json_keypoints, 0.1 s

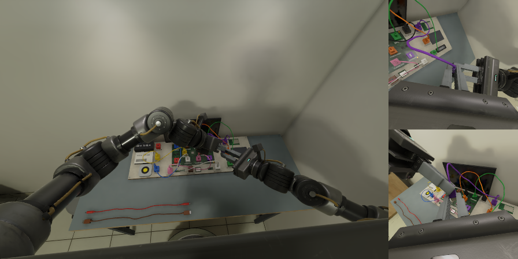R 436 -162 258, 69 61 -37, 66 -75 0, 16. L 450 -143 278, 9 -71 -70, -65 -57 50, 8. Base. Head -5 52. Camera 125 -7 827, 61 -5 -79, -9 -100 0
{"right": {"points": [352.4, -235.6, 302.5, 424.0, -148.5, 257.7, 447.6, -175.3, 257.6]}, "left": {"points": [439.2, -58.2, 361.6, 440.9, -151.4, 284.7, 459.0, -135.6, 270.9]}, "base": [0.0, 0.0, 0.000], "head": [-0.086, 0.906]}

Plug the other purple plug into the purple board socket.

{"right": {"points": [352.5, -235.7, 302.4, 419.8, -143.7, 257.6, 452.0, -180.2, 257.5]}, "left": {"points": [439.2, -58.0, 361.6, 443.6, -148.9, 282.7, 456.6, -137.5, 272.8]}, "base": [-0.1, 0.0, 0.000]}
